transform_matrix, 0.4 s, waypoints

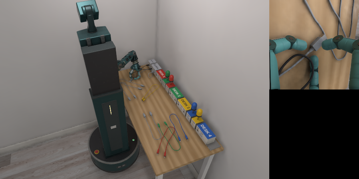R 256 -321 10, -40 48 -78, 42 85 31, 32, tips 0 -24 136, 22 12 137, -21 12 137. Base. Camera -1259 141 1287, 71 -23 -67, -34 -94 -4
matrix: -0.816 0.419 -0.398 0.256 0.203 0.852 0.482 -0.321 0.542 0.313 -0.780 0.010; gripper: 0.032; thumb: 0.000 -0.024 0.136; index: 0.022 0.012 0.137; middle: -0.021 0.012 0.137
base: 0.000 0.000 0.000

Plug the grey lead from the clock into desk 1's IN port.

matrix: -0.812 0.422 -0.404 0.254 0.198 0.849 0.489 -0.319 0.549 0.318 -0.773 0.005; gripper: 0.021; thumb: 0.000 -0.019 0.137; index: 0.016 0.009 0.137; middle: -0.017 0.010 0.136
